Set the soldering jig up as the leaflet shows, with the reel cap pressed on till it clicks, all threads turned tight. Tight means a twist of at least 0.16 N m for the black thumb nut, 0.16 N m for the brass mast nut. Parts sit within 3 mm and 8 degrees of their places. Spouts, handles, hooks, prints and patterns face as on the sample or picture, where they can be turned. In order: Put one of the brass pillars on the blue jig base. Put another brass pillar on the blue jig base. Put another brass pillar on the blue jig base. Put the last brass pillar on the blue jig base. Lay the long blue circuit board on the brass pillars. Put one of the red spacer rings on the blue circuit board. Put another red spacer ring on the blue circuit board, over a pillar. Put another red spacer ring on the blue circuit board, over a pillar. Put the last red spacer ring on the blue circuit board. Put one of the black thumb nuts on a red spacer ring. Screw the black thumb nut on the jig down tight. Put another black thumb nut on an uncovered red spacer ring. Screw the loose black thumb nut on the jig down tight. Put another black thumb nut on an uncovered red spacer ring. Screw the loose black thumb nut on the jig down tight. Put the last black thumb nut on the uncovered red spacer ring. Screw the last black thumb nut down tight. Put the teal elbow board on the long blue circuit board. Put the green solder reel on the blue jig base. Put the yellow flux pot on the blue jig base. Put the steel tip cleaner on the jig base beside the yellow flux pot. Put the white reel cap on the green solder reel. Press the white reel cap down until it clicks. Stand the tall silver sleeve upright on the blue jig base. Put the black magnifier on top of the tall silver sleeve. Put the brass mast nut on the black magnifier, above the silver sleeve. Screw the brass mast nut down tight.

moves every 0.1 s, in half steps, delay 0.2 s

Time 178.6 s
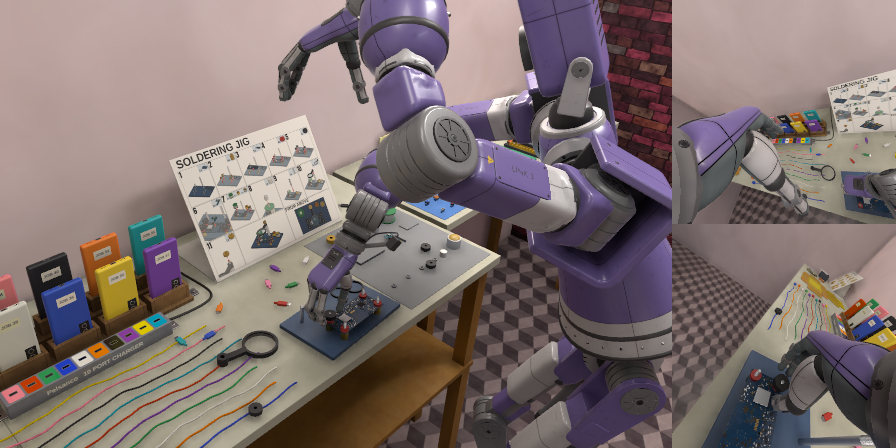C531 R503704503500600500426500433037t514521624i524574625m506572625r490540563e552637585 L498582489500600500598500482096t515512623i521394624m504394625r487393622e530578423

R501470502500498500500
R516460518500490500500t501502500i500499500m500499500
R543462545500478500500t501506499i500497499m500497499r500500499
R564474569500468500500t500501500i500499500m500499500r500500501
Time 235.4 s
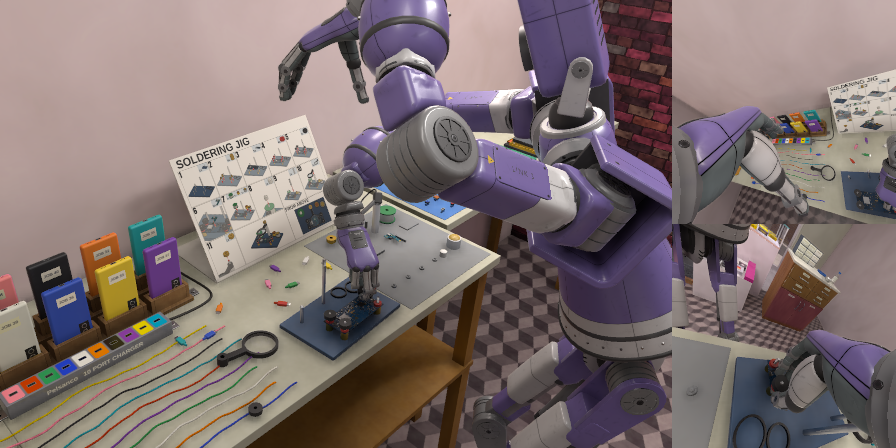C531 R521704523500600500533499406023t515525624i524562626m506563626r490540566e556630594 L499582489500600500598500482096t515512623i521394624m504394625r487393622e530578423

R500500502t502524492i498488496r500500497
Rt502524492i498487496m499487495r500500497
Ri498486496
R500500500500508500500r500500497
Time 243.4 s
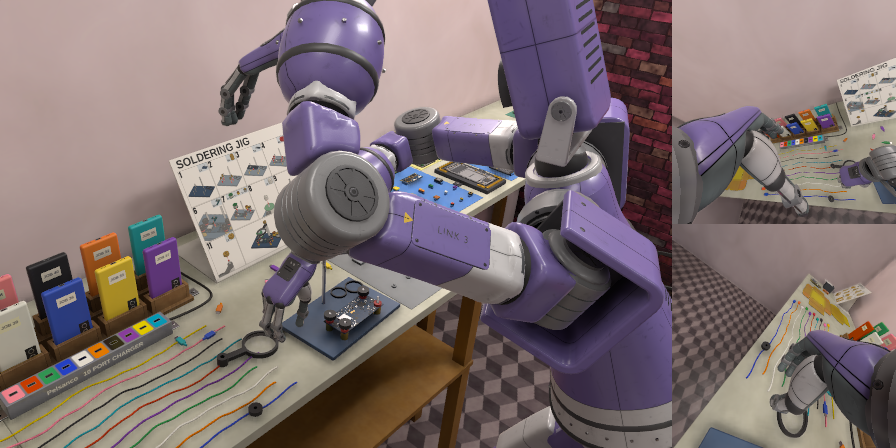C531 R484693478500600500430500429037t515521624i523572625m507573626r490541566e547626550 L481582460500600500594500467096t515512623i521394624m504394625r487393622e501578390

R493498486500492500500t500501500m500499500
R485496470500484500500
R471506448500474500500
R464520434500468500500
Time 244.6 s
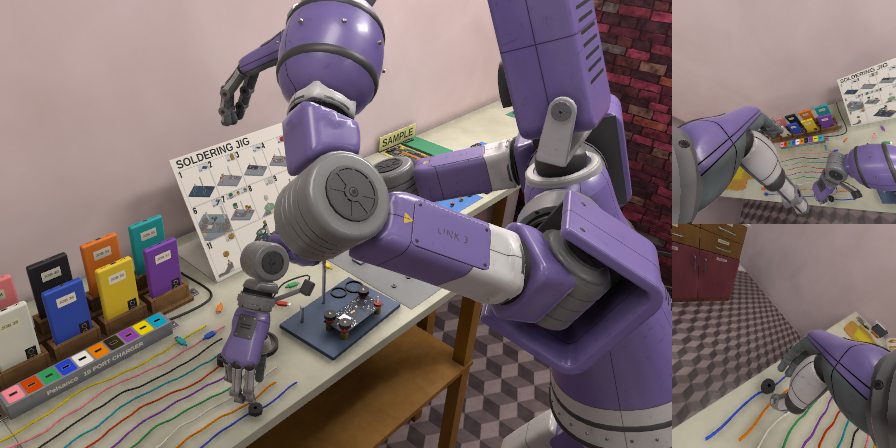C531 R469704450501600500471500404035t515522624i523572625m507572625r490541566e532638516 L481582460500600500594500467096t515512623i521394624m504394625r487393622e501578390

hold
hold
hold
hold
R502512500
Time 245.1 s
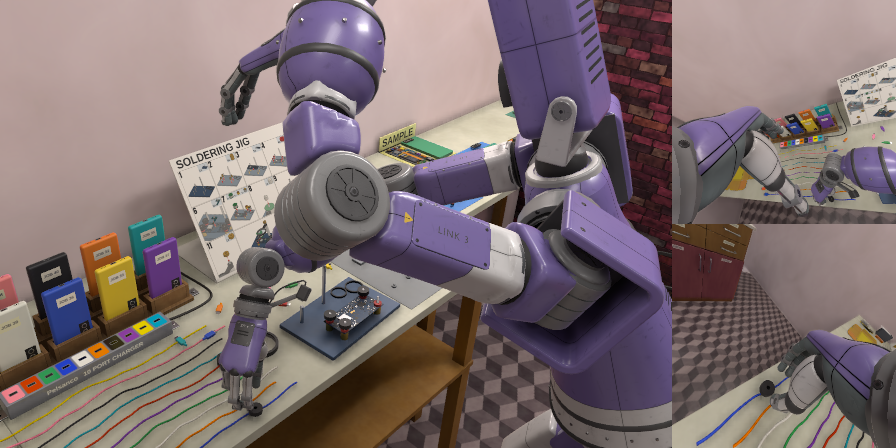C531 R468705448500600500473500404035t515522624i523572625m507572625r490541566e531639512 L481582460500600500594500467096t515512623i521394624m504394625r487393622e501578390

R506524499
R509532498
R507530498t500502500i500498500m500497500
R504528499t500508500i500493500m500494500e501508488
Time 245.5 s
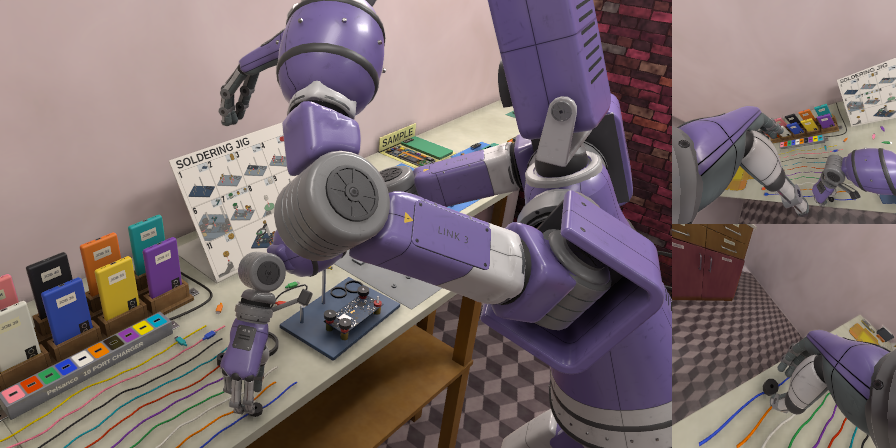C531 R469709448500600500473500404035t515522624i523572625m507572625r490541566e532641511 L481582460500600500594500467096t515512623i521394624m504394625r487393622e501578390

R502524500t500510500i500490500e500504490
R500514500t500504500i500496500m500494500e500504492
Rt500503500i500496500m500495500e499504496
Ri500499499m500499499
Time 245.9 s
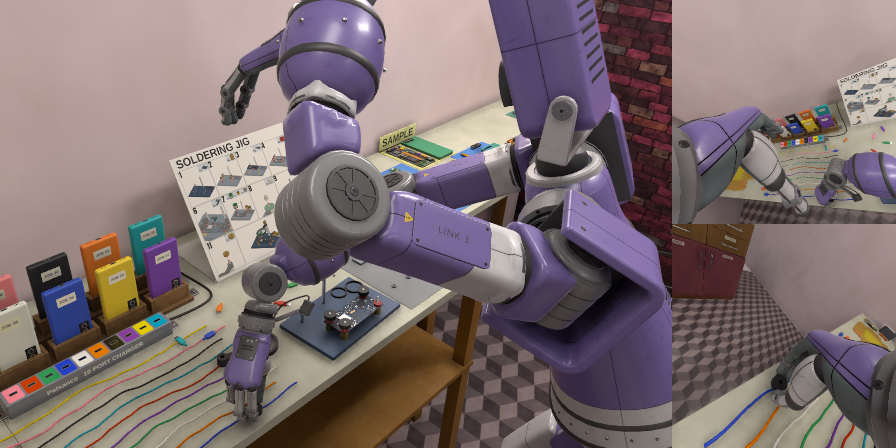C531 R470714448500600500473500404022t515529624i523565625m507566626r490541566e533642509 L481582460500600500594500467096t515512623i521394624m504394625r487393622e501578390

Rt501507498i500497499m499498498r500500498
Rt501508498r500500497
R500496500t501508498i500496499m500497499
R501482502r500500497
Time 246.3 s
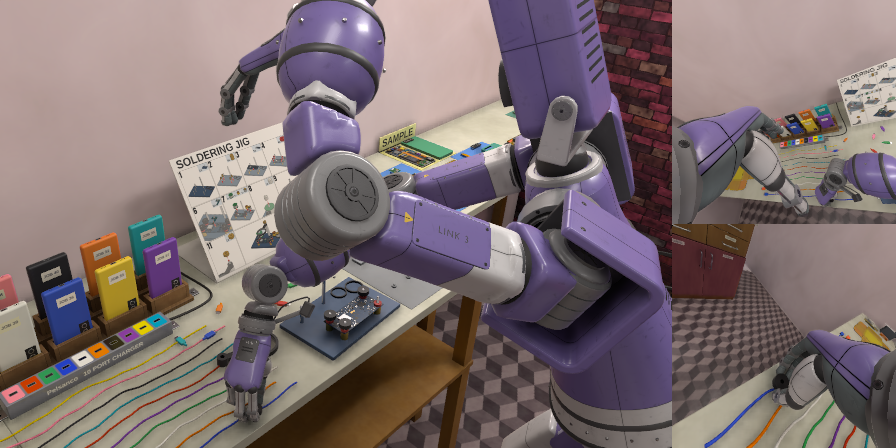C531 R470714448500600500473500404020t515530624i524565625m506564625r490541565e533643509 L481582460500600500594500467096t515512623i521394624m504394625r487393622e501578390

R508466510500502500500i499495499r500500497
R525458533500506500500
R546460558500510500500r500500497
R562466576500514500500t500508498m500497499
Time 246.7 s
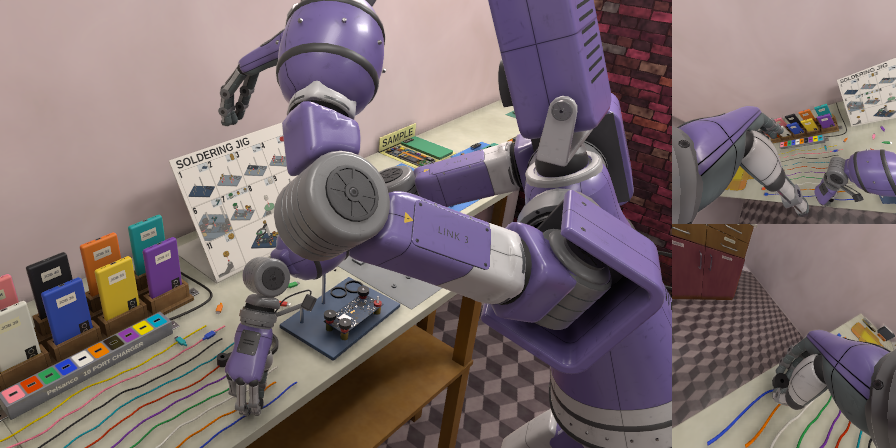C531 R471710449500600500472500404019t515530624i524564625m507564625r490541561e532641512 L481582460500600501594500467096t515512623i521394624m504394625r487393622e501578390

R569470580500514498500t501509498i499495499m499496499r500501497e544466617
R573474583500514498500t501510498i499494499e552464609
R569478580500514498500r500501498e557470596
R571478583500514498500t501510497i499493498m500495499r500501498e569472590
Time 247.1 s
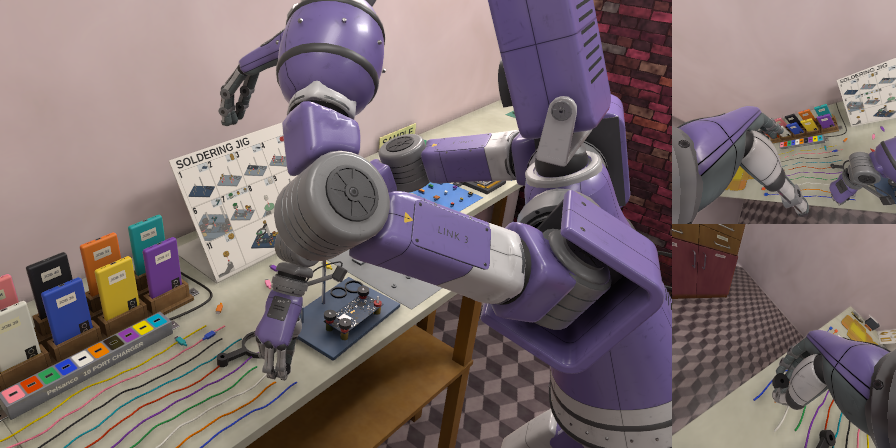C531 R484703465499600500463500407019t515530624i524564625m506563625r490541558e539635536 L481583460500600500594500467096t515512623i521394624m504394625r487393622e501578390

R571482581499514498500e573476581
R569482582498514500500
R569488582500514498500
R569488582500514498500
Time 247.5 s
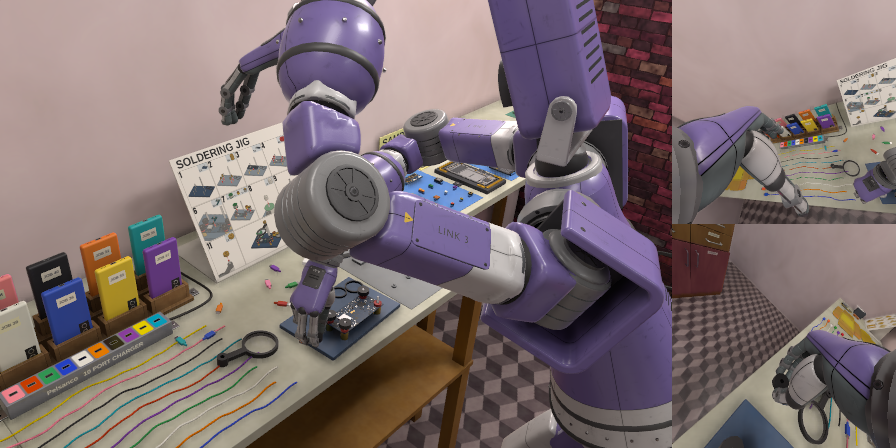C531 R498698482500600500454500411018t515530624i523564625m506563625r490542556e553629554 L481582460500600501594500466096t515512623i521394624m504394625r487393622e501578390

R570490585500516498500
R570492585500516500500e602478547
R569494582500514498500e602474539
R567496582500514498500t500509498i499494499m500497499r500501500
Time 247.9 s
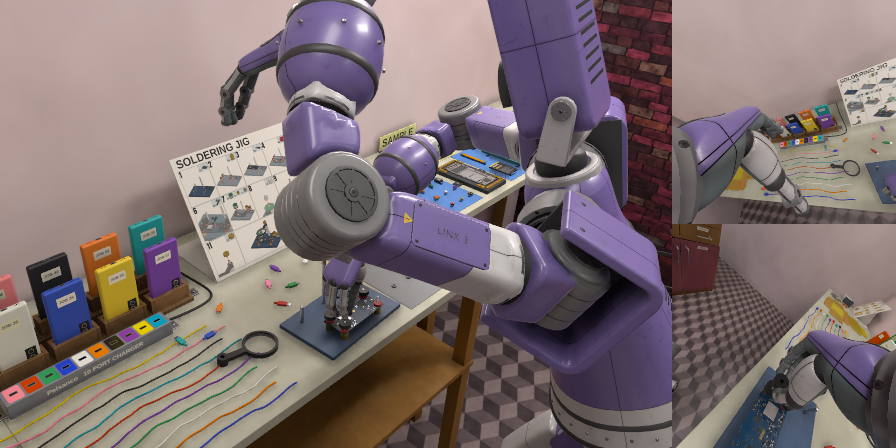C531 R512696499500600500444500417018t515530624i523564625m506563625r490542556e572625568 L481582460500600501594500467096t515512623i521394624m504394625r487393622e501578390

R561502572500512498500t500510497
R543512551500508500500t500509498
R526518531500506500500t500508498i500495498m500498499
R509514513
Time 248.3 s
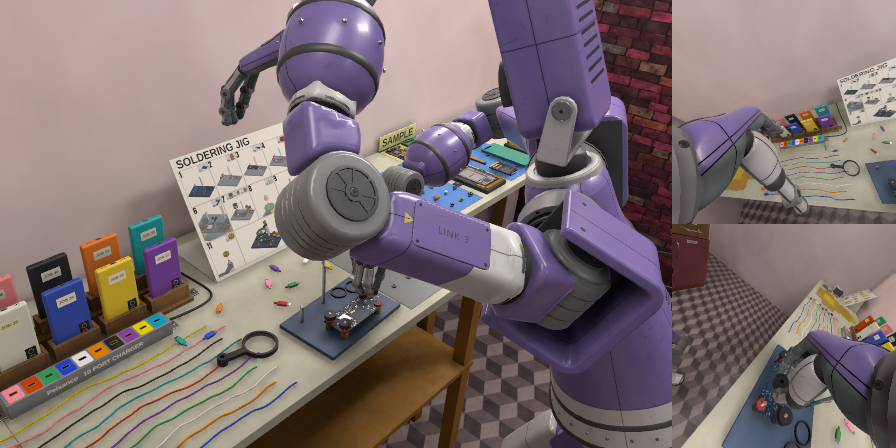C531 R526696515500600500437500423018t515530624i523564626m506563625r490543556e593621574 L481582460500600501594500467096t515512623i521394624m504394625r487393622e501578390

R503506505t501508498
hold
hold
hold
R500504502
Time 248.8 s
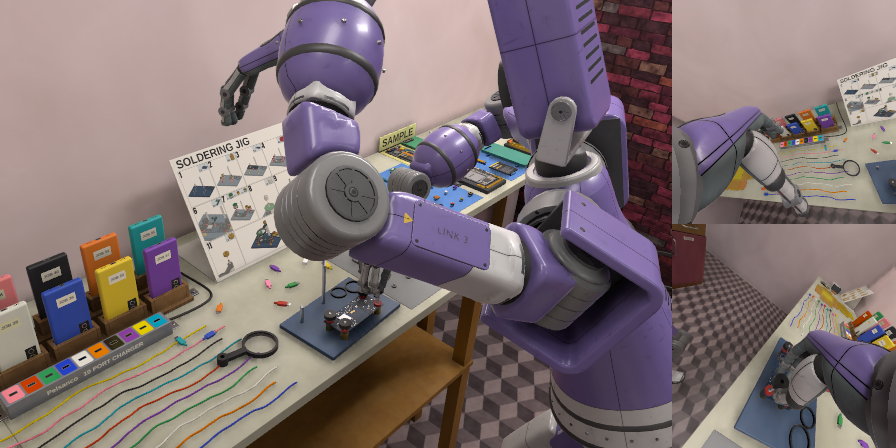C531 R528698517500600500435500424019t514530624i524564625m506563625r490543556e599621575 L481582460500600500594500467096t515512623i521394624m504394625r487393622e501578390

R500510502
R501512502
R502512500
R502510500
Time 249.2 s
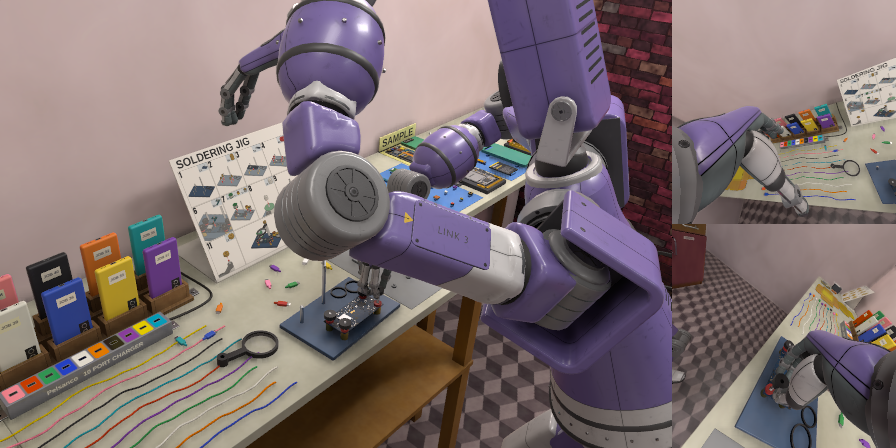C531 R528699517500600500435500424019t514530624i524564625m506563625r490543556e598621575 L481582460500600500594500467096t515512623i521394624m504394625r487393622e501578390

R500510500
R500512500
R500512500
R500512500
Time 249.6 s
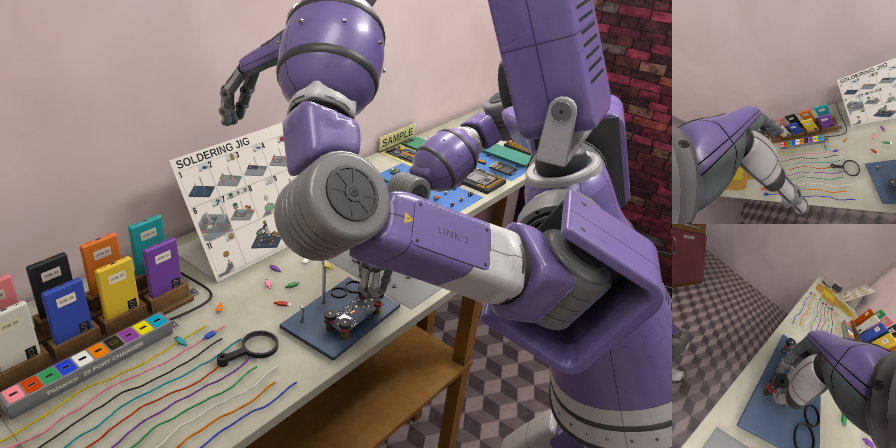C531 R528702518500600500435500424019t514530624i524564625m506563625r490543556e598622574 L481582460500600500594500467096t515512623i521394624m504394625r487393622e501578390

R500510500
R500506500
hold
Rt502509498i498495499m500497499
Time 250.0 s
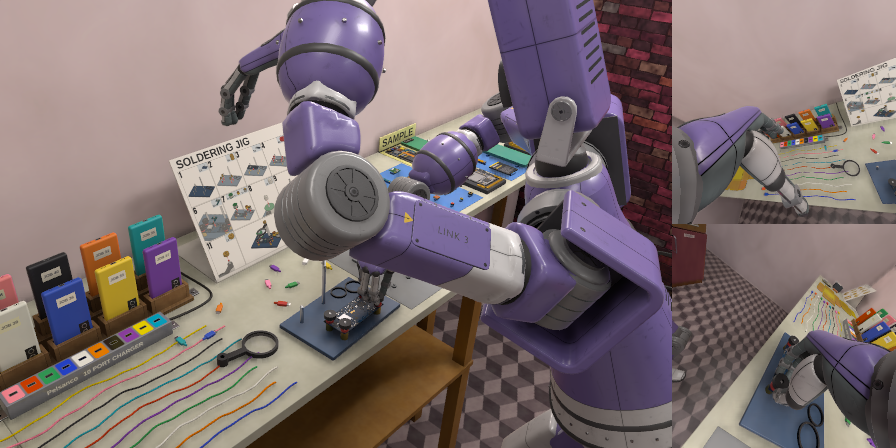C531 R528704518500600500435500424019t514530624i524564625m506563625r490543556e597623574 L481582460500600500594500467096t515512623i521394624m504394625r487393622e501578390

Rt502508498m500498499
Rt502506498i499496499
Rt500502500i500498500m500499500
Rt499500500i501500500m500501500
Rt499499500i501501500m500502500
